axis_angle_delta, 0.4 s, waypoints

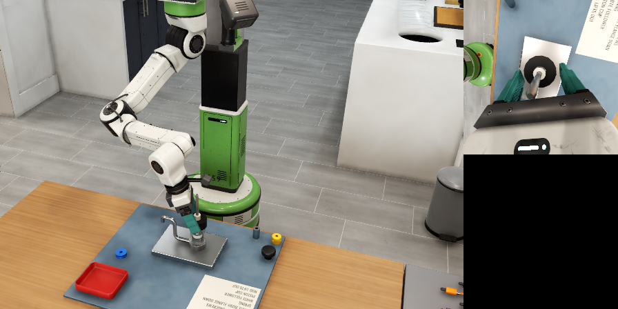R 819 227 127, -13 32 -94, 92 38 0, 72. Base. Camera 1951 704 1078, -82 -27 -51, -32 95 2

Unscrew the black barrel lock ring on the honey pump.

position: -0.1 -0.1 0.0; rotation: 0.00 0.00 -1.00 12.4
base: 0.0 0.0 0.0
